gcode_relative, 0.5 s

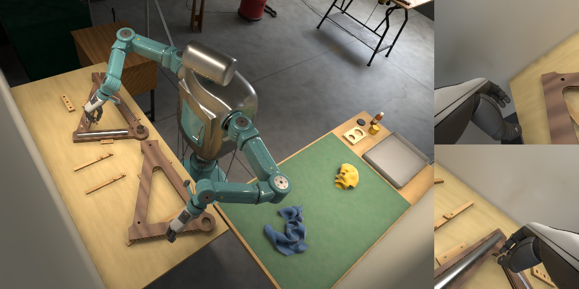R 514 -293 94, 0 2 -100, 98 -18 -1, 0, tips 16 40 124, 21 58 125, 4 48 124. L 485 432 174, 0 0 -100, -97 -25 0, 48, tips 15 -15 124, 21 -78 125, 4 -79 125. Base. Camera 750 742 1275, -46 -41 -79, -80 58 16

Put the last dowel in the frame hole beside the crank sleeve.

T1 G91 G1 X0.0 Y0.0 Z0.0 A0.0 B0.0 C0.0 S0.1
M100 (base) -21.3 10.8 0.1
